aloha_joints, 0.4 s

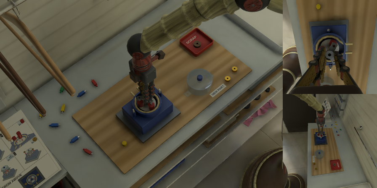R joints -32 40 27 69 0 45 -48, 615 361 172, -1 -1 -100, 99 -17 -1, 21. Torso joints 327. Camera -20 1000 1563, 39 -38 -84, -76 -64 -7
[-0.553, 0.700, 0.463, 1.205, -0.002, 0.779, -0.845, 0.16, 0.327]

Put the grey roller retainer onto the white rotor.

[-0.552, 0.703, 0.467, 1.205, 0.001, 0.767, -0.848, 0.09, 0.327]
